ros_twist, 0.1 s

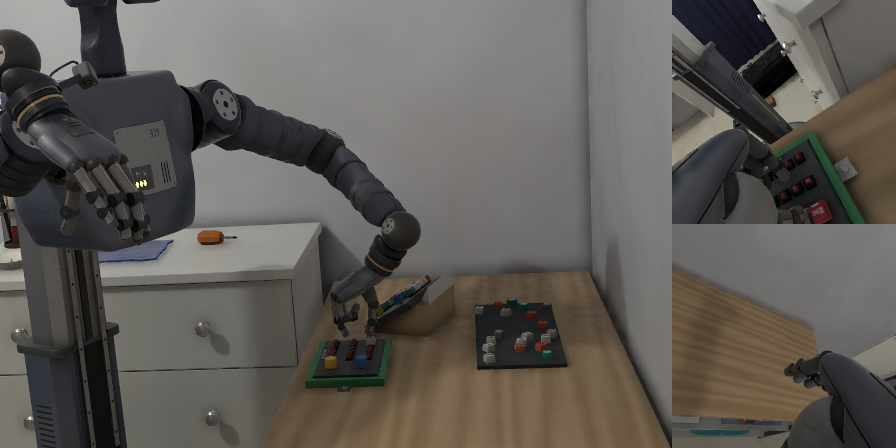R 436 -427 441, 0 0 -100, 100 0 0, 96, tips 15 -12 123, 21 106 124, 4 106 125, -13 107 122, -28 104 102. L 273 369 54, -1 6 -100, 89 46 2, 18, tips 15 -22 125, 15 -67 126, 7 -44 74, -10 -41 65, -21 -39 59. Base. Camera 1296 -1282 675, -53 83 -21, 85 52 -7

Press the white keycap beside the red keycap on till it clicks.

right_twist: {linear: {x: 0.000, y: 0.000, z: 0.000}, angular: {x: 0.00, y: 0.00, z: 0.00}}
right_gripper: {position: 0.096}
right_thumb: {thumb_x: 0.000, thumb_y: 0.000, thumb_z: 0.000}
right_index: {index_x: 0.000, index_y: 0.000, index_z: 0.000}
right_middle: {middle_x: 0.000, middle_y: 0.000, middle_z: 0.000}
right_ring: {ring_x: 0.000, ring_y: 0.000, ring_z: 0.000}
right_little: {little_x: 0.000, little_y: 0.000, little_z: 0.000}
left_twist: {linear: {x: 0.133, y: 0.071, z: 0.045}, angular: {x: 0.08, y: 0.05, z: 1.63}}
left_gripper: {position: 0.012}
left_thumb: {thumb_x: -0.002, thumb_y: -0.018, thumb_z: 0.001}
left_index: {index_x: 0.000, index_y: 0.000, index_z: 0.000}
left_middle: {middle_x: 0.000, middle_y: 0.000, middle_z: 0.000}
left_ring: {ring_x: 0.000, ring_y: 0.000, ring_z: 0.000}
left_little: {little_x: 0.000, little_y: 0.000, little_z: 0.000}
cmd_vel: {linear: {x: 0.000, y: 0.000}, angular: {z: 0.00}}
